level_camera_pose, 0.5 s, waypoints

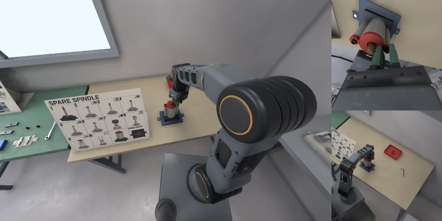R 69 477 407, 0 100 -1, 74 0 67, 15. Base. Head 5 54. Camera 633, 0 81 58, 100 0 0
R517619352500600499574500567015 B500500500 E500500

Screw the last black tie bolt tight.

R517619352500600500473501596015
